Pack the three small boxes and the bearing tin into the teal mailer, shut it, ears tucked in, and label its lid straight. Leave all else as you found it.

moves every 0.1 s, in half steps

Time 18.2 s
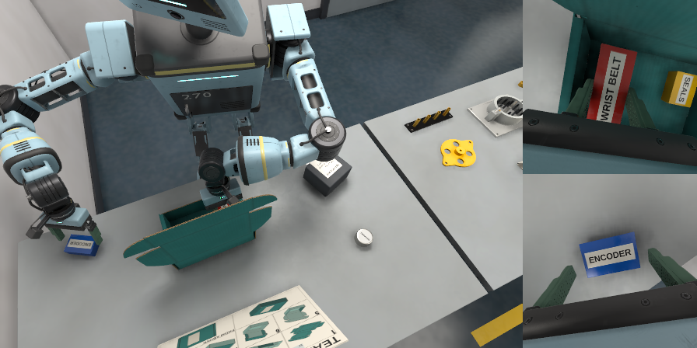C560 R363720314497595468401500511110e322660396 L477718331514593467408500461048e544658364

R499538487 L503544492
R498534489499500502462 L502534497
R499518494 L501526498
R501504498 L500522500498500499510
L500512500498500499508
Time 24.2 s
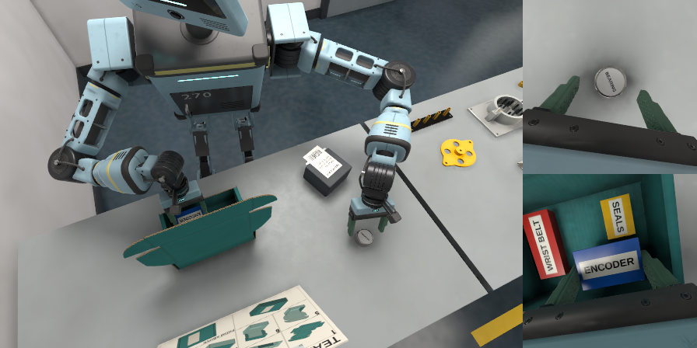C560 R447718330512595470408500461084e366681358 L583721320505592461401500487088e601655415

R499542502 L501536484
R500532500 L502532487500500500460
R500524500 L500520493500500500460
R501522503500500500510 L501506498500500500460
R500512500500500500509 L500500500500500500471
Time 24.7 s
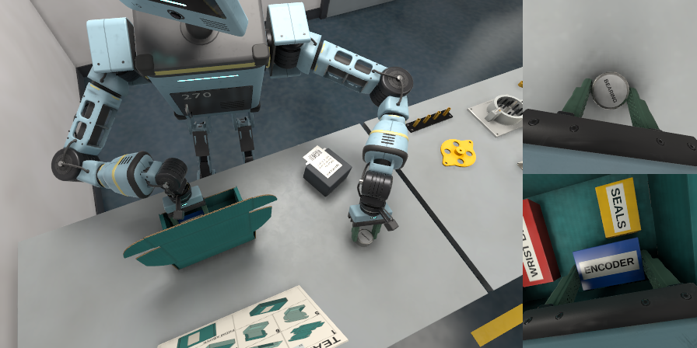C560 R447725330512595470408500462085e365685361 L583727318505592461401500487053e599657412

R500502500
R500500500
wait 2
R500496500 L500496500
R500478500 L500476500
R500458500 L498454499
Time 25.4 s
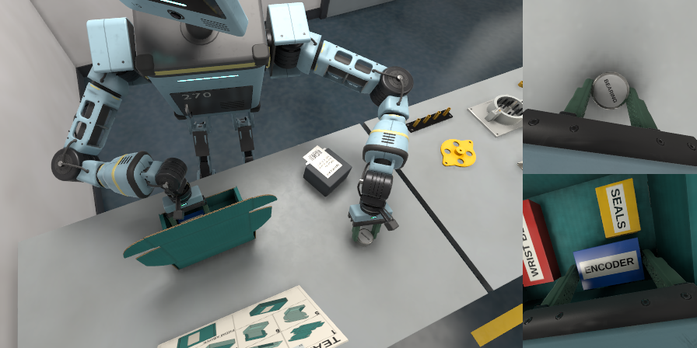C560 R447725330512595470408500462093e365684360 L583726318505592462401500487050e599657412

R500444500 L492440497
R498436499500502500500 L480432494
R490426490500504500500 L455430484500496500500
R474426482497506501500 L435430475500494500500e484476460
R443452463494510498500 L424432470500494500500e478474451
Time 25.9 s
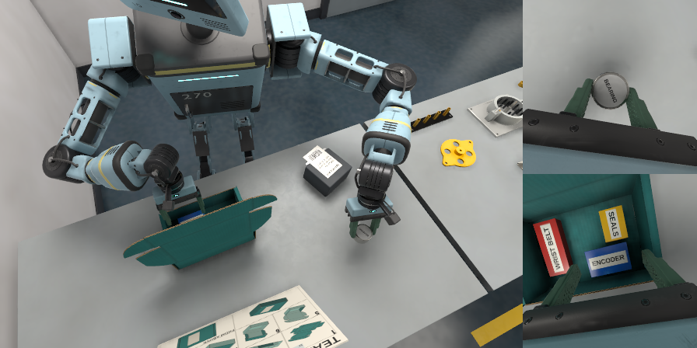C560 R445707329512594469407500463093e364676357 L576709316506592461401500485050e598652408

R419482449491514499460 L418434471
R409498442489516498460 L420436472500496500500
R405500440489518498464 L426440473500494500500
R405500440489518498500 L444454479
R406500443489518498500 L461470486500498500500
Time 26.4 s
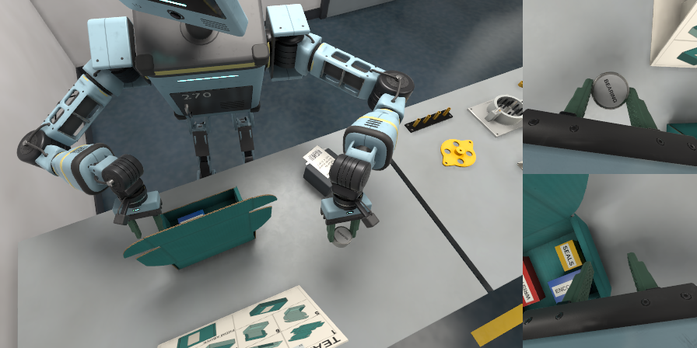C560 R419703313508591459402499479052e347672366 L554690307508592462402500480050e590646394

R407500441488518499500 L480484494
R409500442488516499500
R410500443489516498500
R416498449491516499500
R435500460493512500500
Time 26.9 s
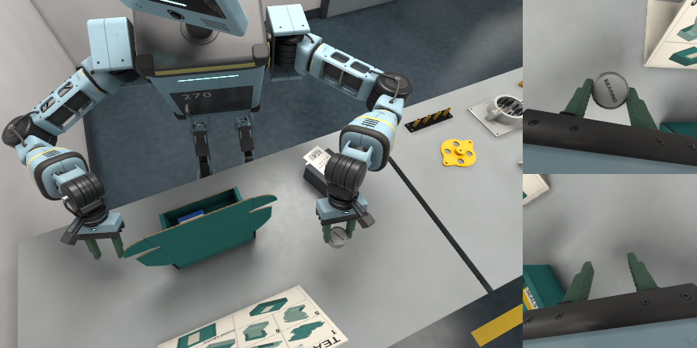C560 R395703297502586449400499495052e336668375 L552688307508592462402500480050e588645392

R458500473494508498500
R477500487
hold
hold
hold
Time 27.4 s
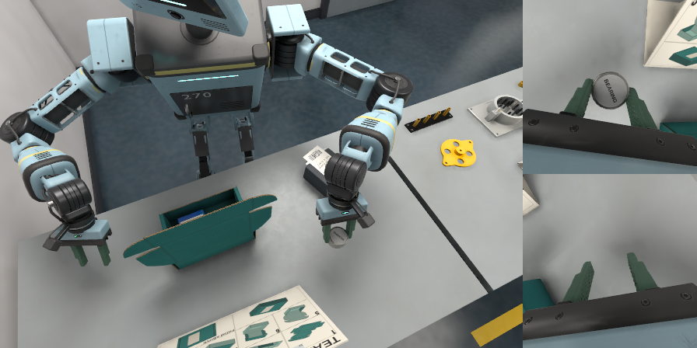C560 R389703294501585447400500498052e334667377 L552688307508592462402500480050e588645392

B499498501
B497495503
B493490507
B489484511
B486479515
